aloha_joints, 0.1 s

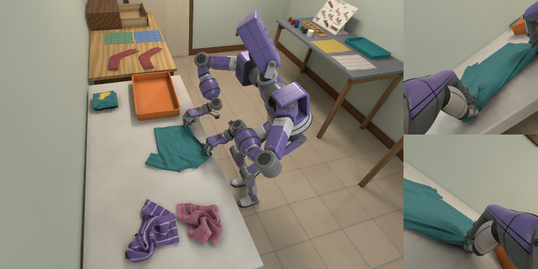R joints -63 140 53 131 -7 -88 118, 501 -111 26, 50 -1 -87, 87 0 50, 0, tips 16 37 125, 21 50 126, 6 50 125, -12 47 122. L joints 99 52 -104 142 1 -90 98, 436 121 28, 31 0 -95, -95 0 -31, 0, tips 17 -37 125, 22 -51 126, 5 -48 126, -12 -48 122. Torso joints 342. Base. Camera 763 932 1034, -23 -66 -71, -96 28 5
[1.726, 0.907, -1.811, 2.485, 0.013, -1.563, 1.717, 0.00, 0.017, -0.037, 0.125, 0.022, -0.051, 0.126, 0.005, -0.048, 0.126, -0.012, -0.048, 0.122, -1.097, 2.440, 0.924, 2.286, -0.123, -1.542, 2.057, 0.00, 0.016, 0.037, 0.125, 0.021, 0.050, 0.126, 0.006, 0.050, 0.125, -0.012, 0.047, 0.122, 0.342, 0.000, 0.000, 0.000]

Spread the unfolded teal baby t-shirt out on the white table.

[1.726, 0.907, -1.811, 2.485, 0.013, -1.563, 1.717, 0.00, 0.019, -0.075, 0.107, 0.018, -0.028, 0.115, 0.005, -0.037, 0.120, -0.012, -0.047, 0.122, -1.097, 2.440, 0.924, 2.286, -0.123, -1.542, 2.057, 0.00, 0.018, 0.060, 0.114, 0.020, 0.039, 0.120, 0.005, 0.048, 0.122, -0.013, 0.054, 0.123, 0.342, 0.000, 0.000, 0.000]
